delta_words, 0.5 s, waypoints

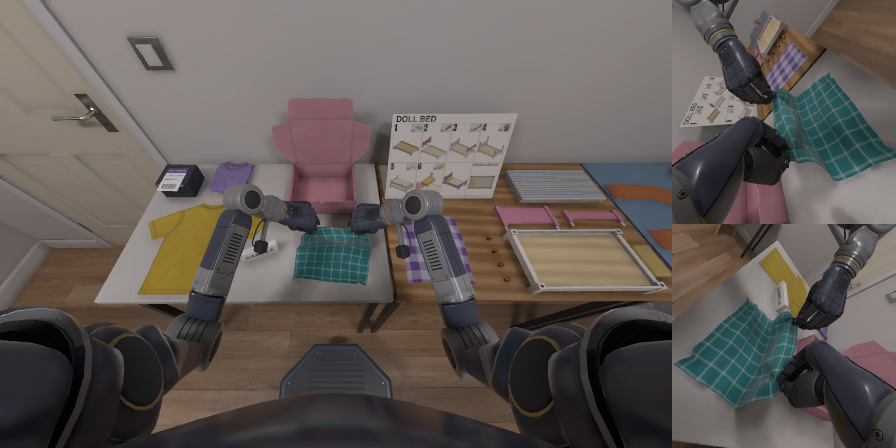R 81 599 371, 3 97 25, -99 -1 15, 0, tips 12 50 120, 18 56 125, 3 58 125, -13 52 122, -28 53 109. L -94 599 380, -2 96 26, -100 0 -9, 0, tips 15 -50 119, 21 -61 126, 4 -55 124, -12 -52 122, -27 -54 109. Base. Head 0 56. Camera 1486, 0 83 56, 100 0 0

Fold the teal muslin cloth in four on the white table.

R left 4 down 6 near 31 tipaway 10 tipright 2t508524486i502481491m502490496r500499500l500500500 L left 5 down 6 near 27 tipaway 10 cw 2 tipleft 1t505479487i499522491m501507497r500500500l500500500 B500500500
